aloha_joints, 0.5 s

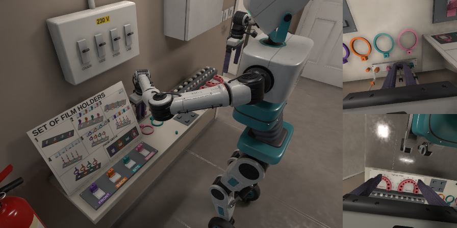R joints 99 57 -77 137 -71 100 -97, 290 -200 222, 0 0 -100, 0 100 0, 128. L joints 75 45 -85 83 75 -77 38, 559 279 33, 14 -1 -99, 0 100 0, 22. Torso joints 381. Base. Camera -111 930 795, 45 -63 -63, -81 -59 2
[1.310, 0.789, -1.479, 1.444, 1.316, -1.341, 0.667, 0.18, 1.732, 0.988, -1.336, 2.390, -1.236, 1.753, -1.698, 1.00, 0.381, 0.000, 0.000, 0.000]

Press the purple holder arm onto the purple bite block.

[1.312, 0.775, -1.481, 1.428, 1.311, -1.345, 0.664, 0.00, 1.732, 0.988, -1.336, 2.390, -1.236, 1.753, -1.698, 1.00, 0.381, 0.000, 0.000, 0.000]
